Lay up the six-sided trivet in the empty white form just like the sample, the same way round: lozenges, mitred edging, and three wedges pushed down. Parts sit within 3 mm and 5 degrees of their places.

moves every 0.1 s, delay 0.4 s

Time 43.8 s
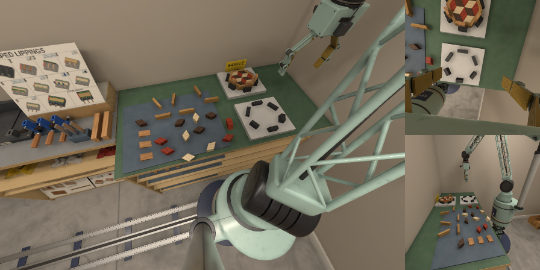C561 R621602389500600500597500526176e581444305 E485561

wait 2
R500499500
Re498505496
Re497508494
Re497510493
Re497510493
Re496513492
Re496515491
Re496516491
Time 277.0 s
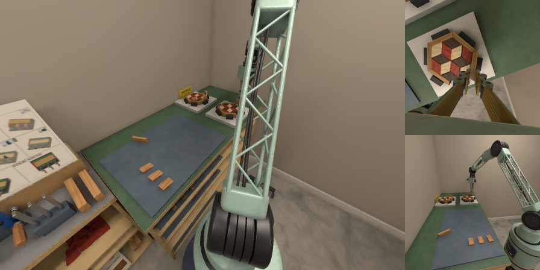C541 R584622487500600500592500538015e559487384 E448541

R499511499
R499506500
R499503500
R499502500
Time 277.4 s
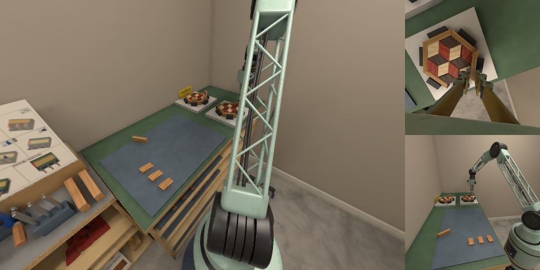C541 R584629487500600500592501538015e559489386 E448541

R500501500
hold
hold
R500500500500500500510
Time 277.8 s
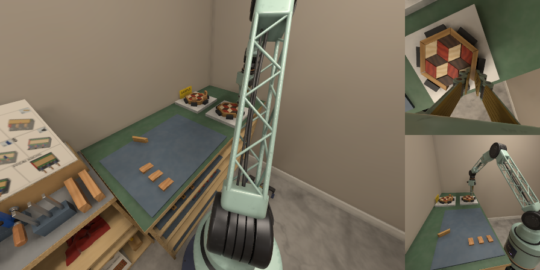C541 R583631487500600500592500538015e559490386 E448541

R500500500500500500509
hold
hold
hold
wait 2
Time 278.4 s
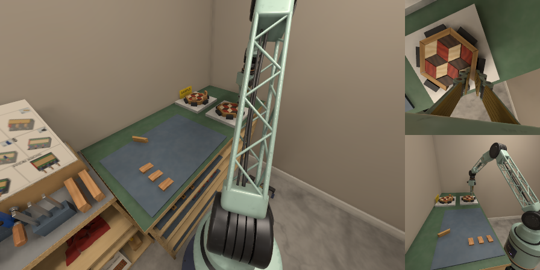C541 R583631487500600500592500538024e559490386 E448541

hold
R500494500
R498487499
R489482496500498500500
R479483492500496500500
R465489486500495500500
R454494481500493501500
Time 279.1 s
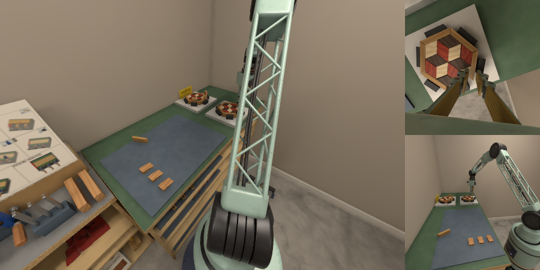C541 R583630486500600500592500538024e559488385 E448541

R449498479500492501500
R450498478499492501505
R449499477499492501500
R450500477499491501500
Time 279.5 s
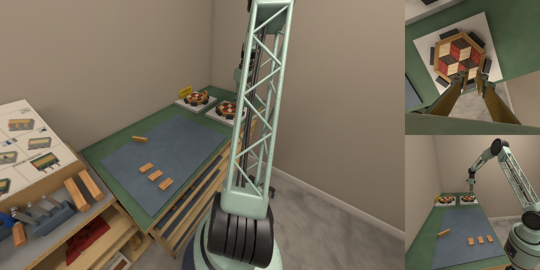C541 R571624482499600501590500544024e551481379 E448541

R450499476499491502500
R451500476499492502500
R451500475499492502500
R451500474499492502500
